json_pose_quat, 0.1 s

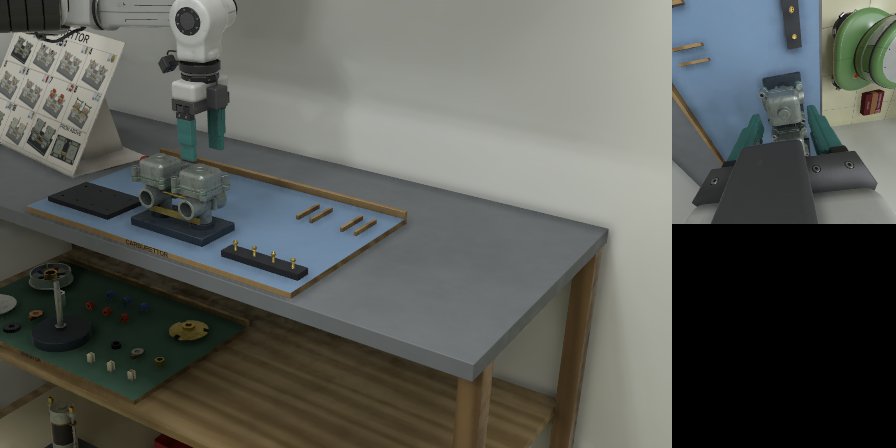R 621 -71 178, 0 0 -100, -100 0 0, 64. Base. Camera -581 -1080 705, 78 48 -39, 53 -85 2
{"arm": {"position": [0.621, -0.071, 0.178], "rotation": [0.002, 0.706, -0.708, 0.001], "gripper": 0.064}, "base": [0.000, 0.000, 0.000]}

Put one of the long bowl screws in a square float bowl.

{"arm": {"position": [0.613, -0.108, 0.184], "rotation": [0.002, 0.724, -0.689, 0.001], "gripper": 0.024}}
